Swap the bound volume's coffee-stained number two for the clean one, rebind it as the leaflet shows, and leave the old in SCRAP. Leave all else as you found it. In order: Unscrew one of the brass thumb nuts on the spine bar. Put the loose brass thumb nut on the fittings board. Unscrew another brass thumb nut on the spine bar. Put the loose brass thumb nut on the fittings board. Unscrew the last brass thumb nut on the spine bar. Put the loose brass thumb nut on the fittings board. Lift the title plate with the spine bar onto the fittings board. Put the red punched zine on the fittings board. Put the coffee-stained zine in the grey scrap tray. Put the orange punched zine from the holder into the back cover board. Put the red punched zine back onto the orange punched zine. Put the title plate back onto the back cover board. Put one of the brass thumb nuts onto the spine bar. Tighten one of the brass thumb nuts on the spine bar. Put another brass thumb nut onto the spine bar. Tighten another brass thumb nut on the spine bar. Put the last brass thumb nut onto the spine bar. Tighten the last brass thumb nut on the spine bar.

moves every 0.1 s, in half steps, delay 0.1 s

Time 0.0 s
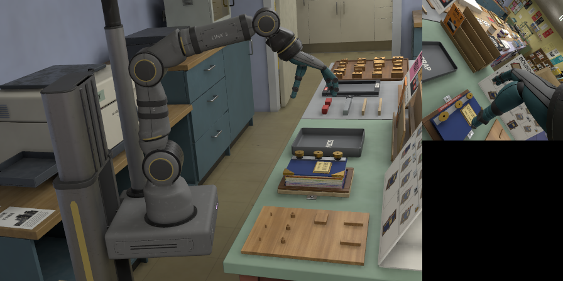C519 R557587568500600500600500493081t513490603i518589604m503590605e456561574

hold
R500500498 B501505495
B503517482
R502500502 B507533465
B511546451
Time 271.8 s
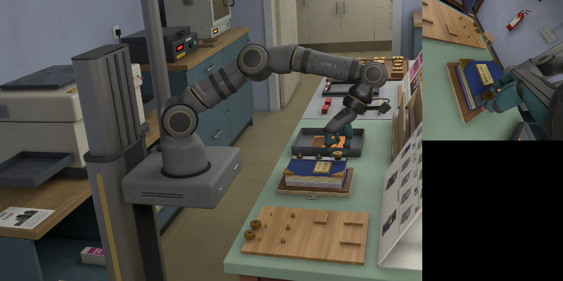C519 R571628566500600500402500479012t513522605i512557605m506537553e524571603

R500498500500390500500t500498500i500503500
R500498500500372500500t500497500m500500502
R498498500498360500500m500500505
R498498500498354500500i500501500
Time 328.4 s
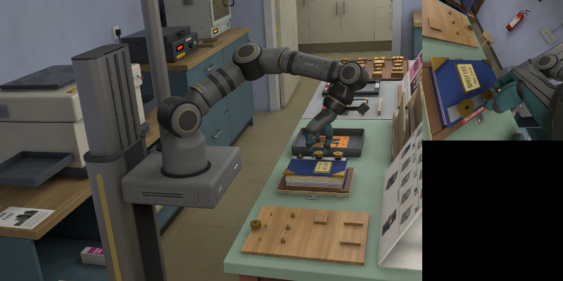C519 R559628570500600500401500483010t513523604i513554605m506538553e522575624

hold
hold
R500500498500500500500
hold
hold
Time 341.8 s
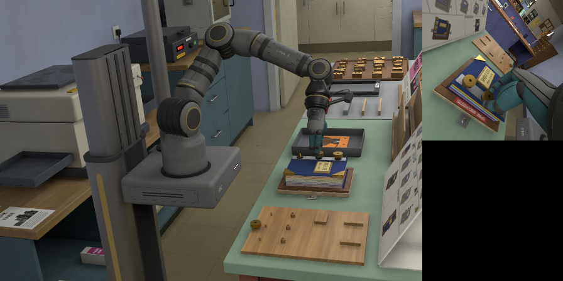C519 R560628570500600500455500411009t510523604i513553605m505537559e504560634

R500500500502578500500m500500497
R500498500502574500500
R500498500500562502500
R500498500500546502500t508515496m500500498e529516473
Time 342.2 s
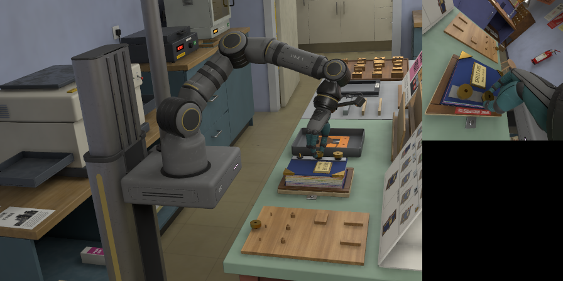C519 R560628570500600500423500437009t509523604i513553605m506537556e513567631

R500500500500498500500
hold
Rt509515496m500501498
hold
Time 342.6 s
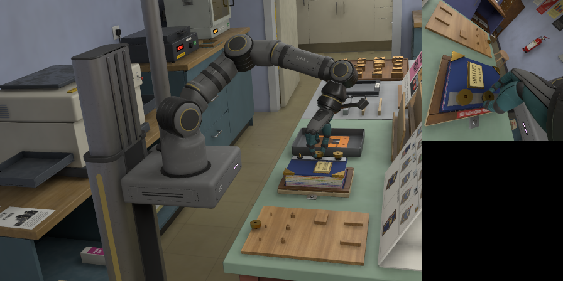C519 R559628570500600500416500446009t509523604i513554605m506537554e516568629

hold
R500498498t507513497i502488497
Rt503506499i501494499
Rt500499500i500501500
hold
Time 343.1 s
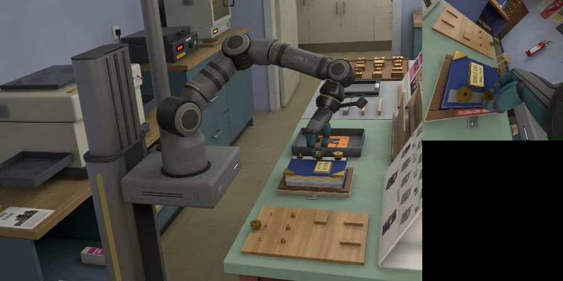C519 R559628570500600500418500443010t510523604i513554606m506538553e515567629

R500500498t500498500i499501500
Rt501498500i500502500
Rt500496500i500504500
Rt501491500i500511499m500499504
Rt502490500i500512500m500498506
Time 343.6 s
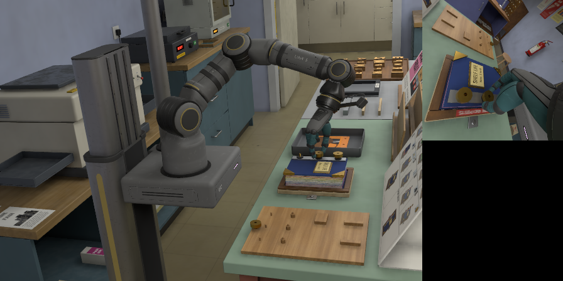C519 R560628570500600500418500443015t510520604i513557606m506538553e515567629

Rm500499507
Rm500500505
Rt501498500m500501504
hold
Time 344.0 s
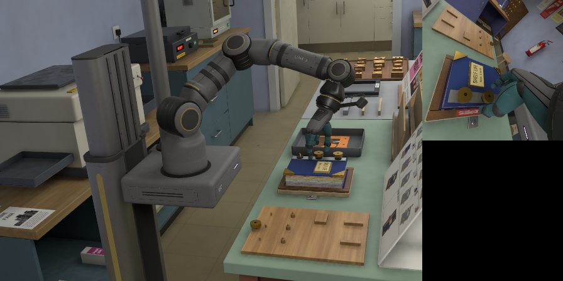C519 R560628570500600500418500443029t512511604i513569606m506536560e515567629

hold
hold
R500490498500486500500
R500480498500464500500
R500476498500430500500
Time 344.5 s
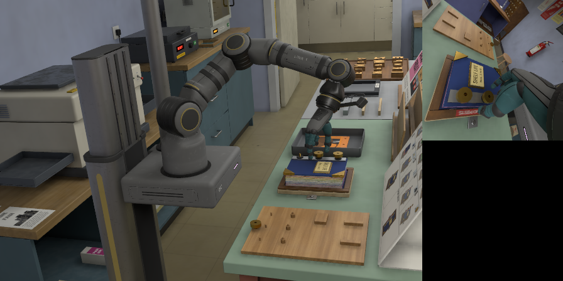C519 R560627570500600500420500440031t512510604i513569606m506537562e515567629

R498480498500400500500
R498486498500378500500
R498492500500366500500
R500494500500360500500e379416475
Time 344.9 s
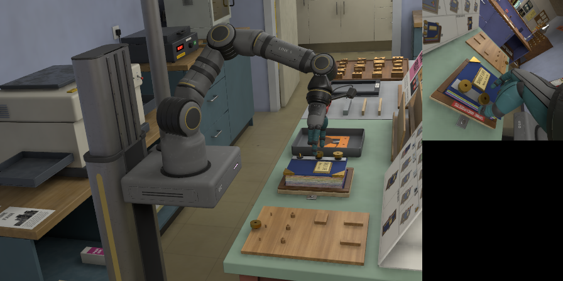C519 R560624570500600500460501408031t512510604i513569606m506537562e504560634

R500496500498358500500
R500496500498358500500
R500498500500358500500
R500502502500370500500
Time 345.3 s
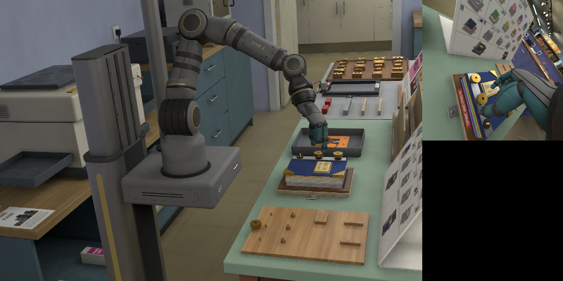C519 R560623570500600500534500406031t512510604i513569606m506537562e486547628

R500506500500384500500
R500508500500398500500
R500504498500408500500
R498502496500414500500
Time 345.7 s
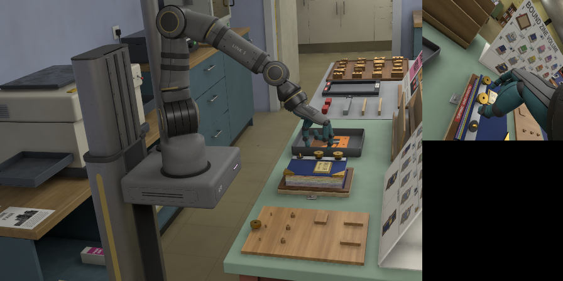C519 R559623570500600501583500445031t512510604i513569606m506537562e473539610

R500498494498416500500
R502496496498410500500
R502496496498394498500
R504494498500378498500
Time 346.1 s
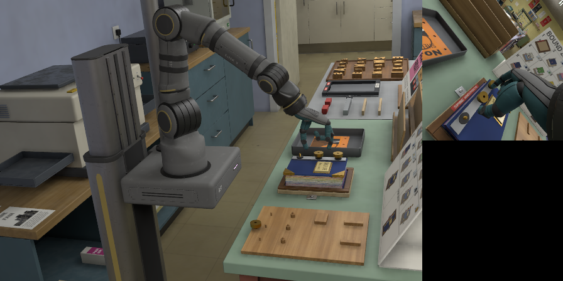C519 R559623570499600500599501488031t512510604i513569606m506537562e472539602

R504494498500364496500
R504492498502360496500
R500494498502358498500e568532409
R494496490502362498500
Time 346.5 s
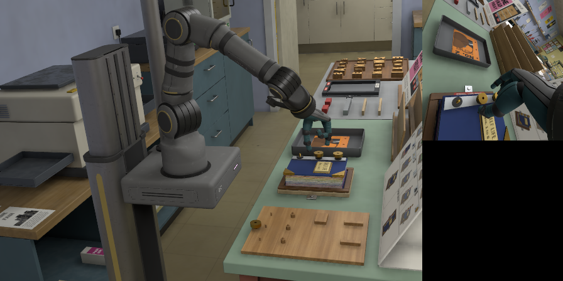C519 R560622570500600500583500555031t512510604i513569606m506537562e479540592

R481496471500374500500
R464498446500400500500
R443498420500448500500
R428500399500492500500
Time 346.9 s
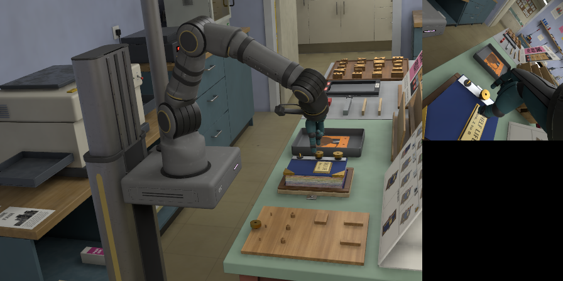C519 R557622566500600500532500595031t512510604i513569606m506537562e489546579

R419500386500524500500
R415502382500536502500
R415502382500540502500
R415502380500542502500
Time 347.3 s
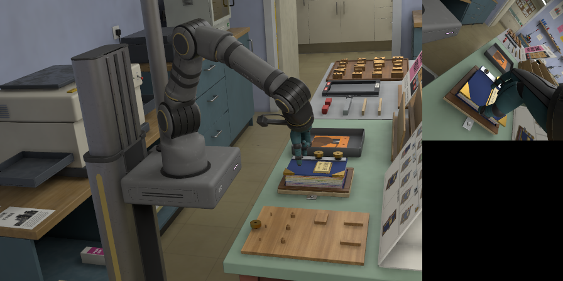C519 R544622548500600500541500591031t512510604i513569606m506537562e486547575

R415504380500542500500
R415506382500542500500
R419510386500540500500
R422518395500536500500
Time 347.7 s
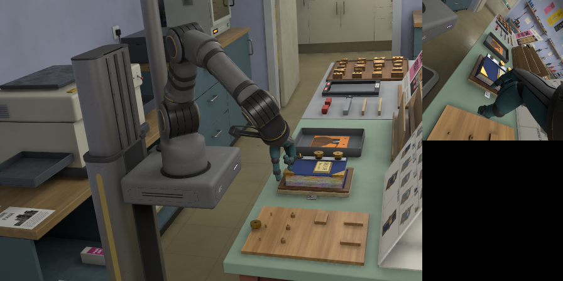C519 R531623530501600500560499580031t512510604i513569606m506537562e482548571

R432530405500532500500
R440540415500528502500
R447548424498524502500
R451552432498522502500
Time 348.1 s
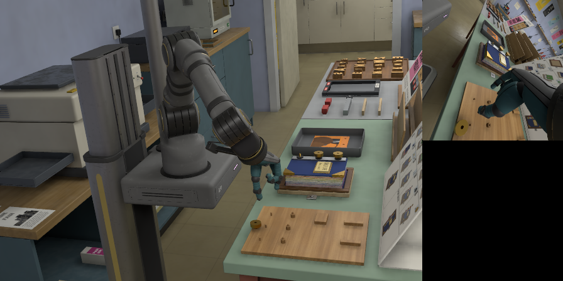C519 R520627515500600501573499568031t512510604i513569606m506537562e479552564

R458548444498518500500
R470538459500514500500
R481522473
R493510488
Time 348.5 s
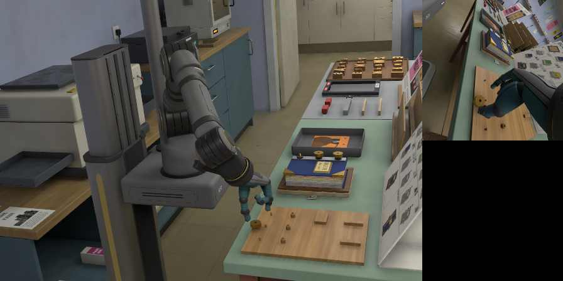C519 R514634506500600501579499561031t512510604i513569606m506537562e477556558

hold
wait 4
R502500502
hold
hold
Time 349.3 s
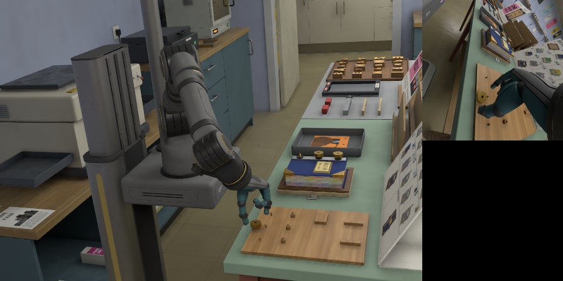C519 R513635505500600500580500560031t512510604i513569606m506537562e477557556

hold
R498508504t500502500i500499500
R496516506t500506500i500495500
R496524506
R498526504t500505500i500495500
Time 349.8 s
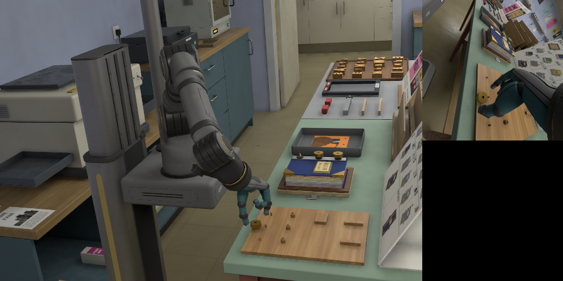C519 R513636506500600500580500560028t512511604i513568606m506537562e477557557

R500520500t500504500i500494500
Rt500504500i500494500
Rt500504500i500494500
Rt500504500i500493500
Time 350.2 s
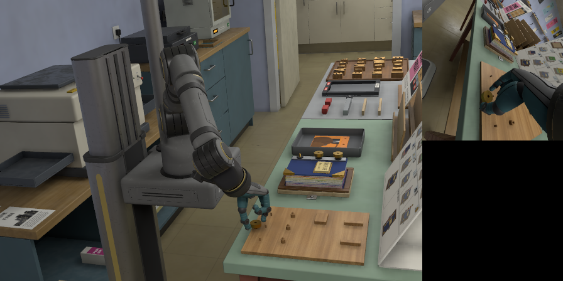C519 R513640506500600501580500560019t513517605i513561606m506537562e477558556

Rt500504500i500493500
Rt500504500i500493500
Rt500505500
Rt500503499i501495498
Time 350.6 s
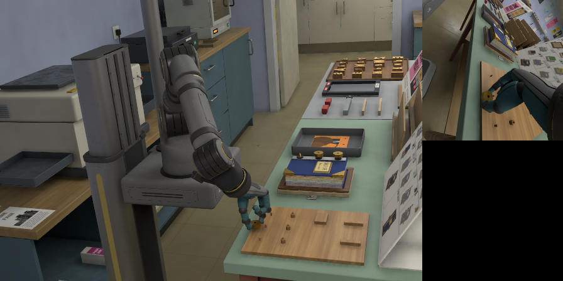C519 R513640506500600500580500560012t513521605i513554606m506537562e477558556

Rt501508498i502490497m500500499
Rt501513496i502486495m500500497
Rt501515496
Rt501515496i502486495m500500497
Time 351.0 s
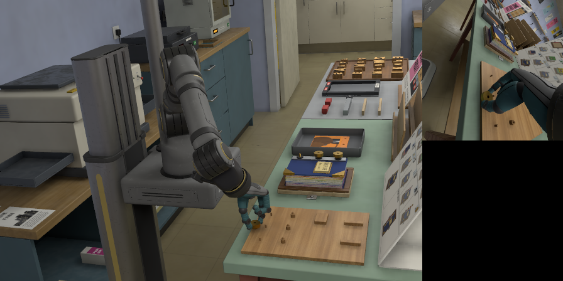C519 R513640506500600500580500560011t513521604i513552605m506537561e477558556

R502496502m500500497
R504482506500496500500
R507462514500486500500m500500497
R520440539500462500500
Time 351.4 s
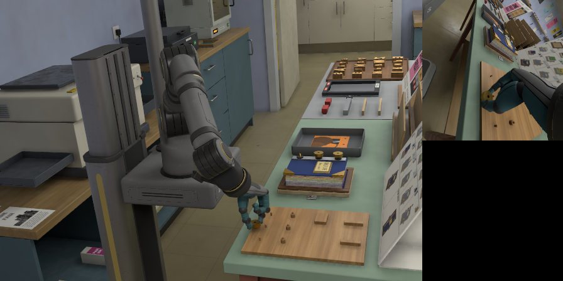C519 R513639506500600500580500560010t513522604i513552605m506537557e477558556

R535426566500438500500
R548422592500418500500m500500498
R555428606500408500500
R559448619500406500500
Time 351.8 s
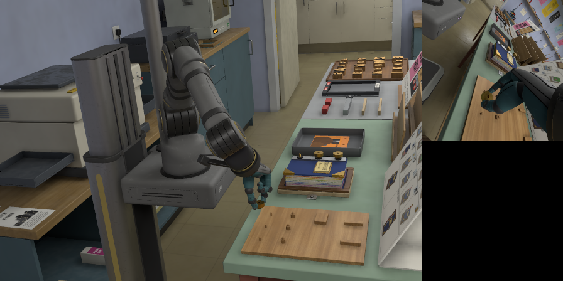C519 R517629514500600500561500579010t513522604i513552605m506537555e479554560

R563468625500408500500m500501498
R567484629500412500500
R566494631502414500500
R566498633502416502500
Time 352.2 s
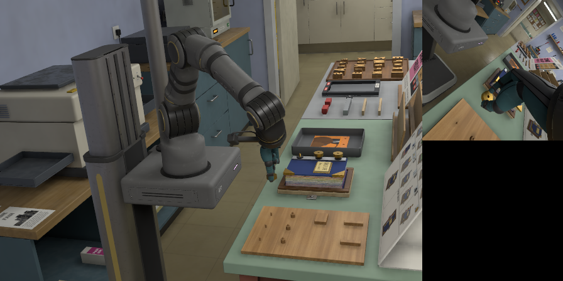C519 R526623533501600499516500599011t513522604i513552605m506538553e483550568

R566498633502418502500
R566498633500418500500
R567498629500418500500
R561500621500424500500
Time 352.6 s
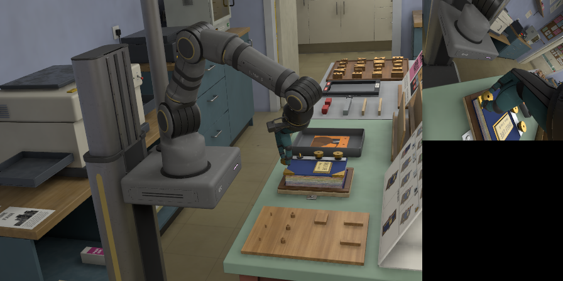C519 R537622554500600500471500596011t513522604i513552605m506538552e489549573

R555500606502432500500
R541508580502444500500
R526514551502458498500
R513514527500474498500
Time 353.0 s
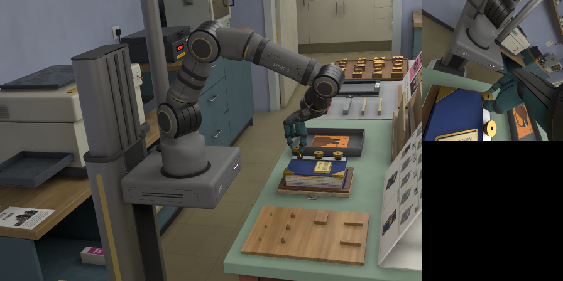C519 R546623571500600500437500577011t513522604i513552605m506538552e496550577

hold
R502504504500494500500
hold
R500500498
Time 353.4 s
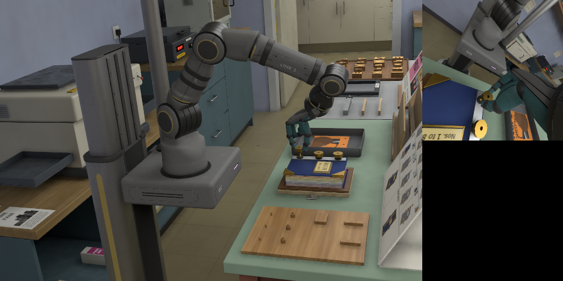C519 R547624575500600500428500570011t513522604i513552605m506538552e498551578

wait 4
R498500498
hold
hold
hold
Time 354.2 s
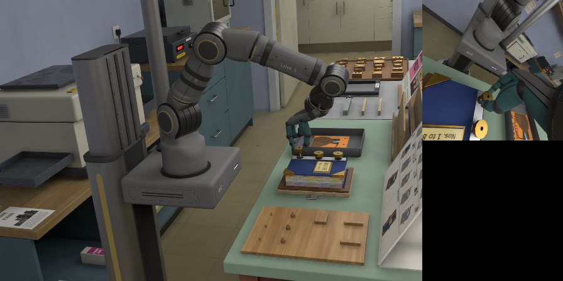C519 R547625575500600500428500569011t513522604i513552605m506538552e498551577

R500502498
R500504498
R500508498
R500508500
R500506500
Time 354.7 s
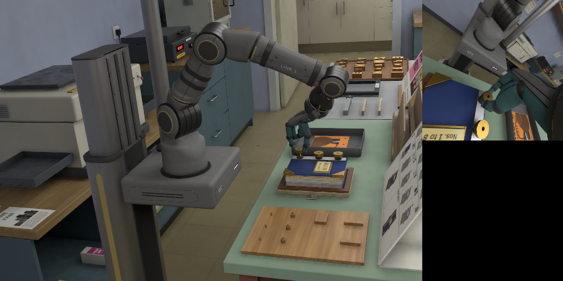C519 R547625574500600500428500569011t513522604i513552605m506538552e498551577

hold
hold
hold
R500502498500504500500
R500504498500510500500
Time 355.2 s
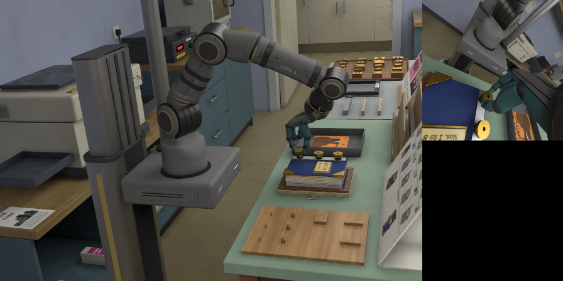C519 R547626574500600500428500569011t513522604i513552605m506538552e498551577

R500504498500520500500
R502504500500530500500
R502504500500554500500
R502502500500578500500
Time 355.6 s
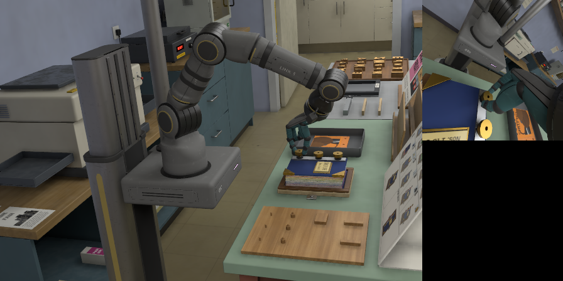C519 R547627574500600500434500575011t512522604i513552605m506538552e497551577

R502502498500606500500
R504502498500626500500
R504502498500638500500
R504502496502644500500t503515496
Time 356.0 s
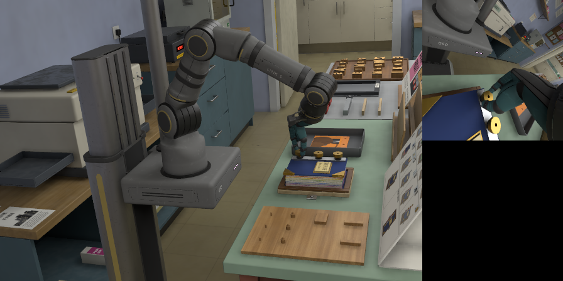C519 R548627575500600500477500597011t512522604i513552605m506538552e492548578

R504502496502646500500
R504502494502648500500
R502502494500648500500
R502502494500648500500
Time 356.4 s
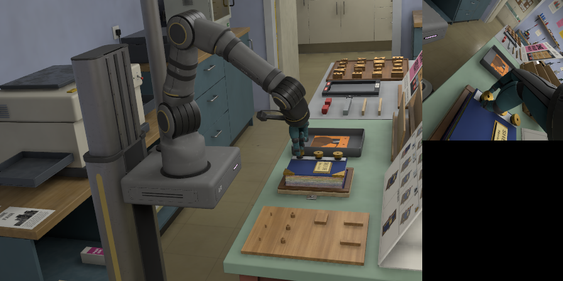C519 R548627574500600500552500585011t513522604i513552605m506538552e481541588

R500502494500648500500
R500502494500646500500
R498502494500640500500
R498500494500632498500
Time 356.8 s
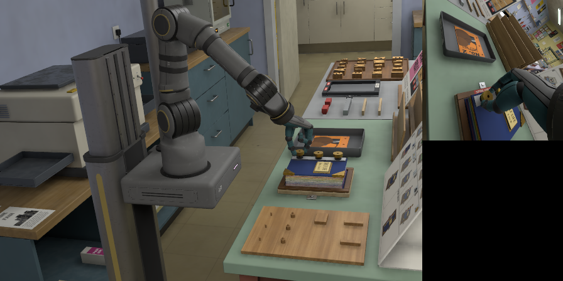C519 R548627574499600500598501521011t513522604i513552605m506538552e470539603

R500498496498626498500e500528632
R500496496498626498500
R500500496498632500500
R498506496500640502500e601644715
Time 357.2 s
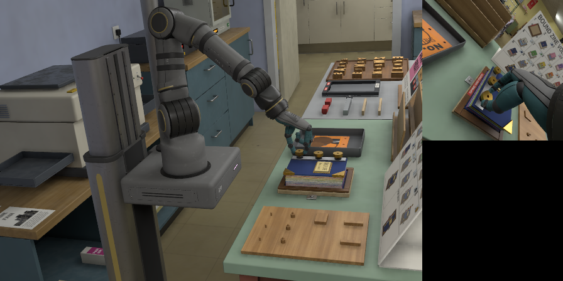C519 R548626573501600501588500453011t513522604i513552605m506538552e467542622

R494510496500646502500
R494510496500648502500
R494508496500650502500
R496506498500650502500e615608519
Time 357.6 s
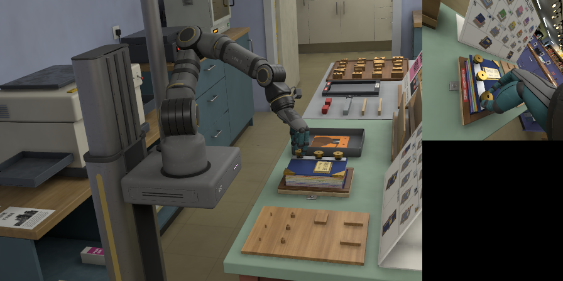C519 R548627573500600501532501405011t513522604i513552605m506538552e483565652

R496504500500650502500e609558477
R496502500500648502500
R496502502500648502500e603508430
R498502502500648502500e596494414
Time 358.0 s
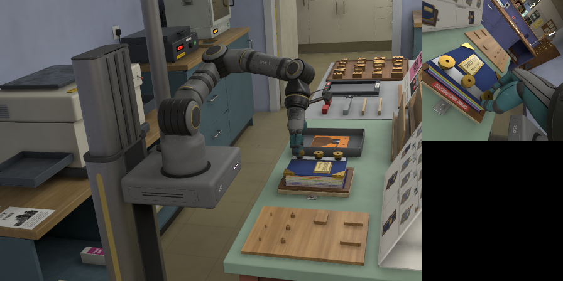C519 R547627573501600501454501411011t513521604i513551605m506538552e501578652

R498500502500636502500e582484409
R500500502500614500500i502488496e560478418
R500498500500580500500e537476438
R500498500502546500500
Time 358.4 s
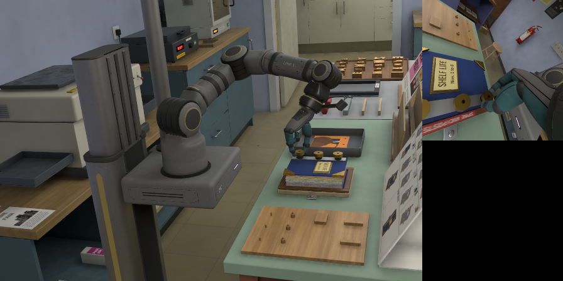C519 R547628574500600500406500466011t513521604i513551605m506538552e514578640

R500498500502522500500
hold
hold
hold
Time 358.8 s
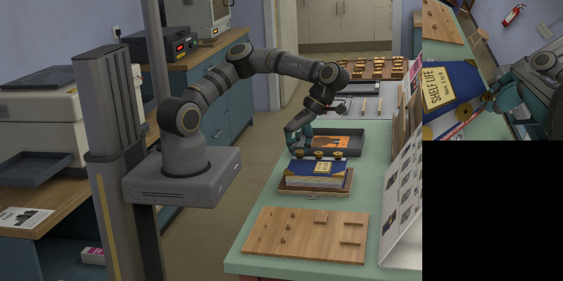C519 R547628574499600500401499486011t512521604i513551605m506538552e517575635

hold
R502496498500482498500t501509498i501494498
R502494498500464498500t500501500i500499500
R502494500500438498500t500499500i500501500
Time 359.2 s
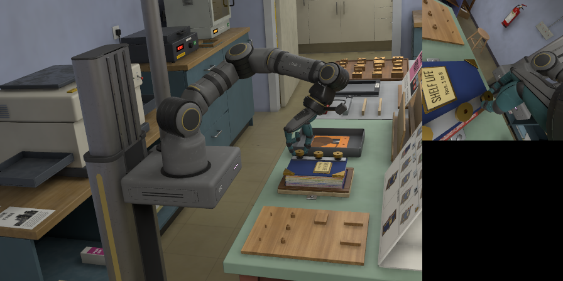C519 R547628574499600500401499484012t512521604i513551605m506538552e517575635

R502496500500416498500t500498500i500501500
R502496500500392498500t499498500i500502500
R502496500500374500500t500497500i500502500
R502496498500362500500t500496500i500503500
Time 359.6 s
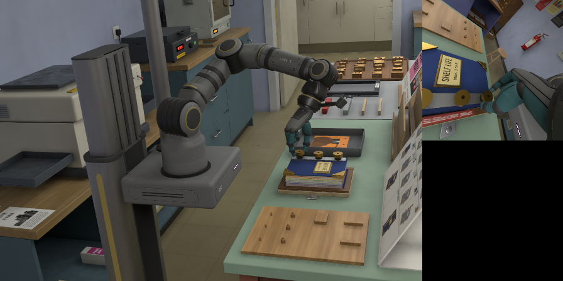C519 R547627574500600500418500442016t512518605i513555605m506538552e510572641

R502498498500356500500t500499500
R500498498500354500500
R500498500498354500500i500503500m500499504
R500498500498354500500t500502500m500499505
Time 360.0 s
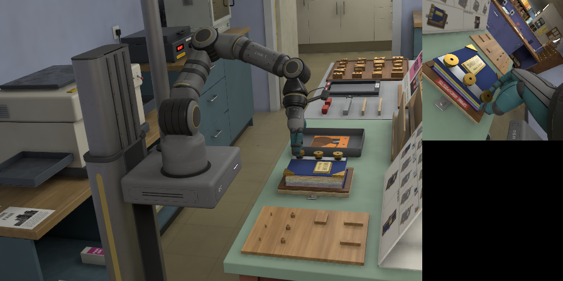C519 R547627574500600501481501402019t513516605i513557605m506538552e492563647

R500500500498354498500
R500502500500360498500m499500505
R500504500500366500500i500501500m499500505
R500508500500376500500e430440351
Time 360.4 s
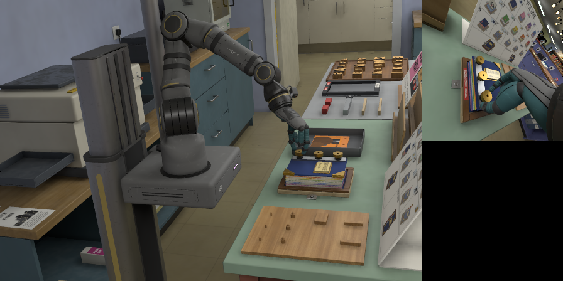C519 R547626574501600501556500417018t513518605i513560605m505537559e472548635

R498510498498386502500m500500503e452460366
R498508496498394500500e471476383
R498506494498396500500
R500504494498392500500
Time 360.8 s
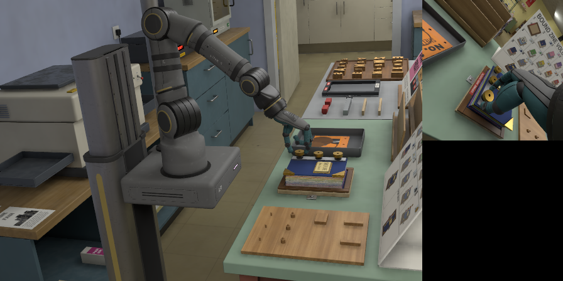C519 R547627574500600501594501465018t513518605i513561605m505537562e462540614

R502502496498384498500
R502498496498372498500
R502498496500362496500
R502498496500356496500
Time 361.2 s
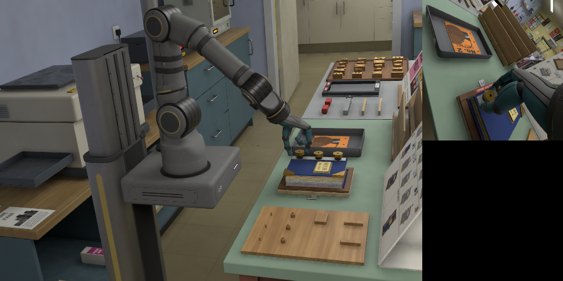C519 R547627574499600500596501526018t513518605i513561605m505537562e466538601

R502498496500354498500
R500498496500354498500
R500500498502354500500
R498500498502354500500
